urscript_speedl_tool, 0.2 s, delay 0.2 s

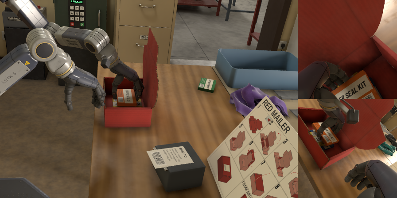R -153 523 878, 0 100 0, 84 0 54, 62, tips 15 8 125, 21 86 126, 4 85 125, -12 85 122, -28 91 108. L -30 612 1106, -1 100 0, -99 -1 -15, 65, tips 15 -6 124, 21 -86 125, 4 -86 125, -13 -87 121, -27 -83 109. Base. Camera 675, 4 49 87, 100 -9 0

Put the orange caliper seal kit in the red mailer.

speedl(in_tool([0.001, -0.001, -0.001, 0.00, 0.00, 0.00]), a=5) # right
rq_move(179) # right
set_thumb([0.000, 0.031, 0.000]) # right
set_index([0.000, -0.048, 0.000]) # right
set_middle([0.000, -0.041, 0.000]) # right
set_ring([0.001, -0.041, 0.000]) # right
set_little([0.003, -0.035, 0.000]) # right
speedl(in_tool([-0.002, -0.002, 0.033, 0.00, 0.00, 0.00]), a=5) # left
rq_move(123) # left
set_thumb([0.000, 0.000, 0.000]) # left
set_index([0.000, 0.000, 0.000]) # left
set_middle([0.000, 0.000, 0.000]) # left
set_ring([0.000, 0.000, 0.000]) # left
set_little([0.000, 0.000, 0.000]) # left
set_base([0.000, 0.000, 0.00])
